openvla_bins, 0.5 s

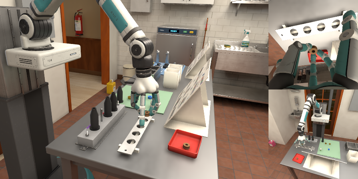R 51 89 801, 10 94 31, 99 -12 7, 22, tips 0 -20 147, 106 -34 135, 11 15 147, -11 15 147, -106 -34 135. Base. Camera 1348, 4 -93 -36

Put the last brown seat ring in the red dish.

214 166 119 122 83 102 12 128 128 128 128 128 128 128 128 128 128 128 128 128 128 128 128 128 128
